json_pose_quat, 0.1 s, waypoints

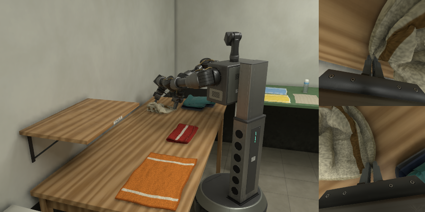R 558 109 17, 34 6 -94, 19 -98 0, 8. L 743 199 18, 31 29 -91, -70 72 0, 5. Base. Camera -1175 1567 765, 76 -57 -31, -60 -80 -2
{"right": {"position": [0.558, 0.109, 0.017], "rotation": [0.015, -0.980, -0.095, -0.174], "gripper": 0.008}, "left": {"position": [0.743, 0.199, 0.018], "rotation": [0.202, -0.368, 0.904, 0.080], "gripper": 0.005}, "base": [0.000, 0.000, 0.000]}

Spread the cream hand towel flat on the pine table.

{"right": {"position": [0.558, 0.109, 0.027], "rotation": [0.020, -0.979, -0.099, -0.174]}, "left": {"position": [0.739, 0.202, 0.028], "rotation": [0.199, -0.368, 0.905, 0.081], "gripper": 0.000}}
